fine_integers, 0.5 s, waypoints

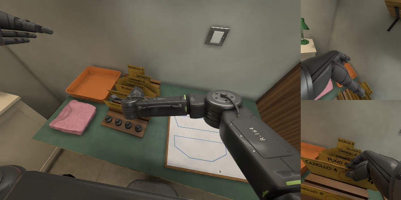R 520 169 983, 35 39 -85, 92 -32 23, 0, tips 12 33 104, 23 41 105, 3 43 105, -8 35 47, -18 35 43. L 403 328 1348, 77 -45 -46, -45 -89 11, 81, tips 13 10 103, 18 -89 104, 3 -89 105, -11 -90 102, -24 -88 86. Base. Camera 127 15 1471, 61 9 -79, 15 -99 0
52046,16916,98300,-23288,-17696,-8163,0,1198,3294,10410,2255,4071,10502,305,4298,10492,-815,3549,4743,-1838,3510,4264,40250,32754,134772,23832,-4881,13974,8060,1265,1029,10332,1775,-8899,10427,331,-8948,10526,-1057,-9014,10208,-2364,-8789,8573,0,0,0

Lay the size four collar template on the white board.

51317,2292,99294,-21993,-16806,-4416,0,1580,5577,9330,1620,3035,10021,436,3326,9939,-916,3647,4646,-1800,3468,4291,40230,32568,134836,23851,-4894,13984,8060,1264,1029,10332,1775,-8898,10427,330,-8947,10526,-1057,-9014,10208,-2364,-8789,8573,-4,11,3
